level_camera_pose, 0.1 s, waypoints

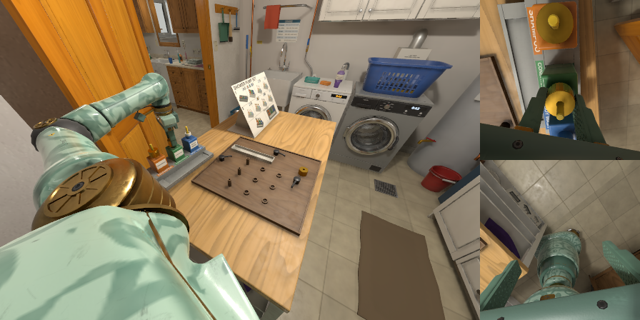R 354 227 22, 0 100 0, 57 0 -82, 110. L -284 359 569, -1 100 0, -61 -1 80, 34. Base. Head 55 39. Camera 488, 0 63 78, 100 0 0
R588557256500600500557500418110 L429590392499600500439499580034 B500500500 E500500

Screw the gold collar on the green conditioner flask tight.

R589557256 L429591392499600499439500579042 B500499500 E498500
